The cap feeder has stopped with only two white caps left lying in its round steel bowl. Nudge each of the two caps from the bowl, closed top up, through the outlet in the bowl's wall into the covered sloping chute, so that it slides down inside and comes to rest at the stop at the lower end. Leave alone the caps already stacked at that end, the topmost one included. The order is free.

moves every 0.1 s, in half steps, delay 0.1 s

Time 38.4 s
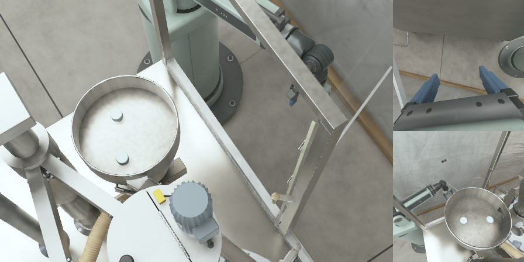C571 R563965427496595469423517562094e547913461

hold
R485476492498504504500
R460436479495508507500
R445414472492510510500
R438408473491512511500
R436408474491512511500
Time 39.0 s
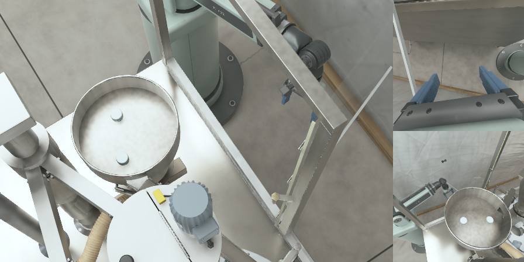C571 R554951422489593466426515566094e544904459

R433410477490510509500
R433412477490510509500
R432410478490510509500
R432410478490510509500
R432412481490510509500
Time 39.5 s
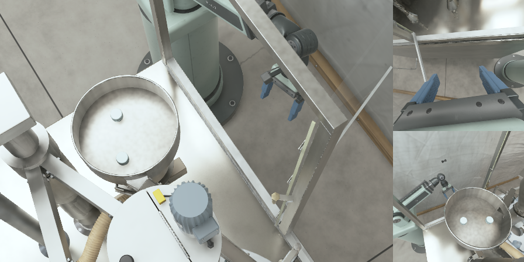C571 R536926416478588459431516571094e535886457

R433412479491510511500
R432412478489510512500
R432410481488510511500
R432410481490510509500
R430410479491510511500
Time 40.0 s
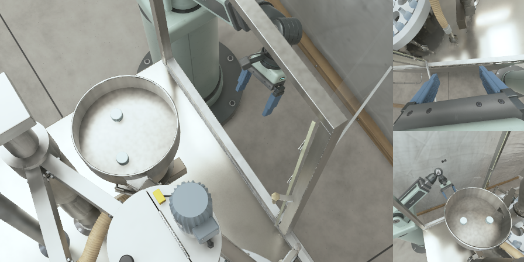C571 R518901411466582454437517576094e525869455

R432410478489508512500
R433410479489508512500
R432408481489510512500
R432410481491508511500
R432412481491508511500
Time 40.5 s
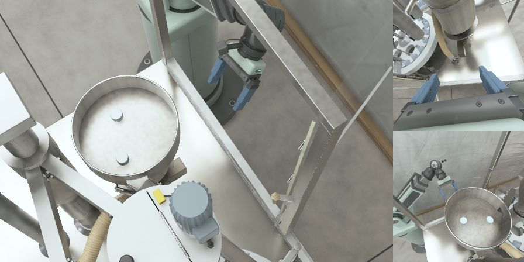C571 R501879406456575450441518579094e516851451

R440420481491508511500
R448430484492508510500
R461446489494506508500
R472464493495504507500
R482476495
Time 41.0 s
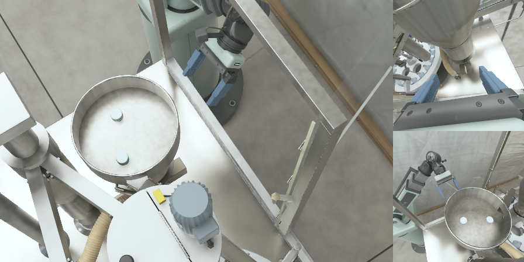C571 R485857401446567448445519581094e508837448

R490486495
R496494498499500501500
hold
hold
R500494497499502499500
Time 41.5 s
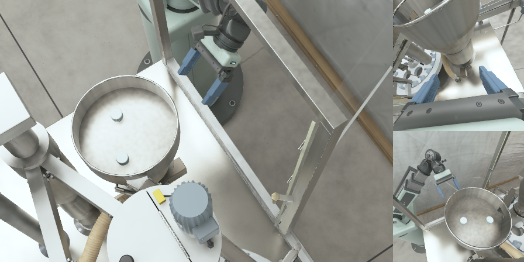C571 R483855401445565448445519581094e507835447

R490462482494510500500
R478426469487518501500
R475408463486522502500
R475406463486522502500
R474408462483522502500
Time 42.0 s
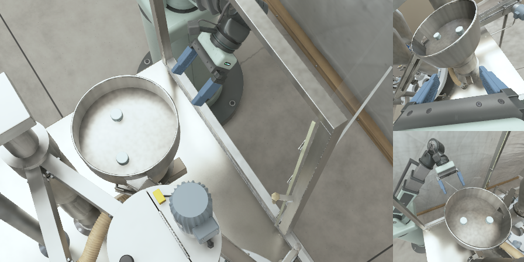C571 R478838394438560450457526586094e507824440

R470410460480524502500
R464418457479524500500
R459428454476524500500
R453446451475524499500
R449466449473522497500
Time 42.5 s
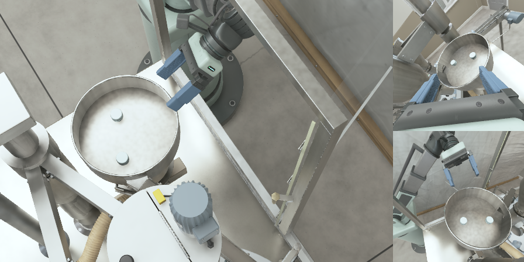C571 R468816382427551454476544587094e506806426

R442488447472518496500
R438506443471518494500
R438522443471516494500
R437532441471514494500
R438534446473512494500
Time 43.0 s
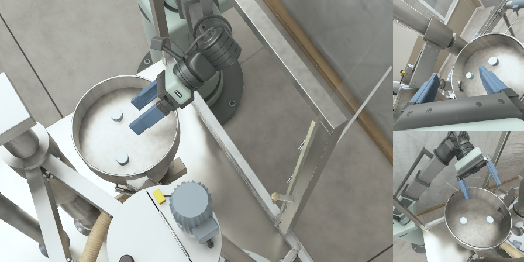C571 R452816367421543455494567574094e495808412

R446532452479510495500
R458528462483508496500
R468524470486506496500
R477516480490504498500
R484510485493502498500
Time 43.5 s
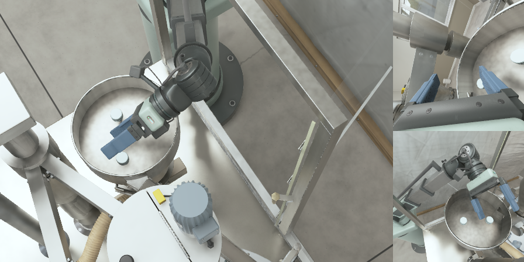C571 R439824356419538455503579561094e484817401

R490506492496502498500
R496504496
R499500499499500501500
hold
R500500500
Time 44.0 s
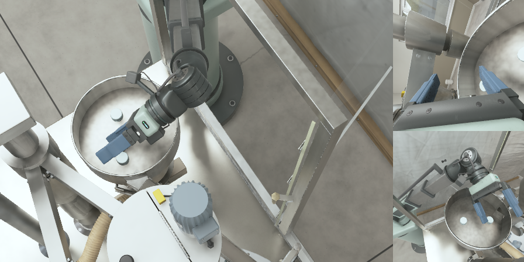C571 R437825354419537455504581559094e482819399

hold
R500502500
R501512499
R503524497
R501526499
R501524499
R501518499
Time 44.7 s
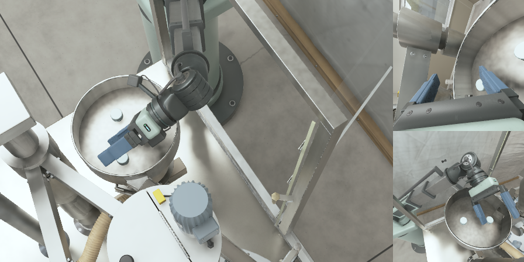C571 R438829354419537454504581559094e482823400

R501512499
R502504496
R503500492
R505500488499502493500
R506500486498502489500
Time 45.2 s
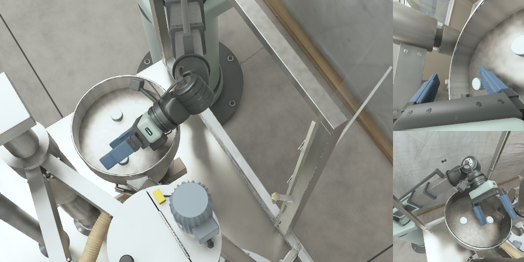C571 R438832352419537454504581559094e483826399

R508500479498502486500
R511502474501502483500
R514504471508496488500
R517504471513488496500
R518504475514482501500
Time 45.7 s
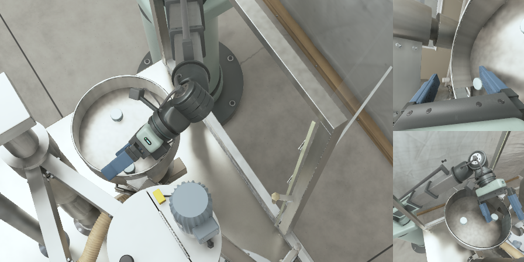C571 R441832346424547455514579560094e483820392

R517502480514480504500
R514500485512480505500
R515502487510480505500
R509502492505488503500
hold
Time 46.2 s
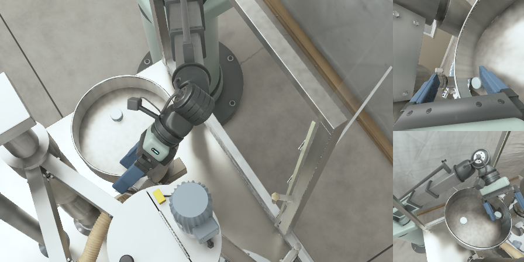C571 R445833341431551449500571570094e483819391

hold
hold
R507500496503492503500
R513500491504484504500
R516498491498480504500
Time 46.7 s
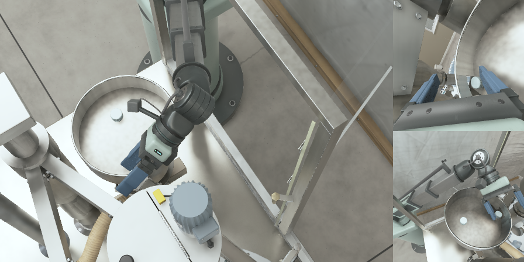C571 R447833340433551446494569572094e483819391

R516496491494480503500
R513496494490484498500
R509496495490492495500
R506498497492496494500
R506498497492498494500
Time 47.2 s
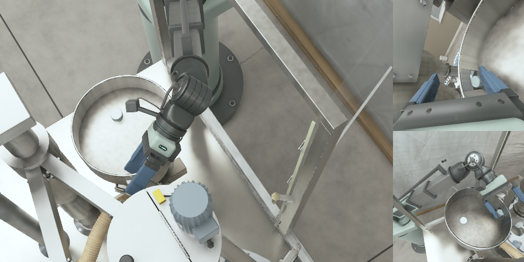C571 R450832338441547434486574566094e482820396

R504500499495500494500
R503500497496500496500
R501498499496500496500
R501498499496500496500
R501500499497500494500
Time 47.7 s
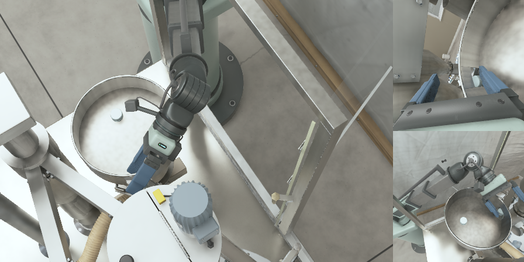C571 R451832338444547432489578562094e482820397

R501500499497500494500
R501500499496500496500
R501500499496500496500
R501500499
hold
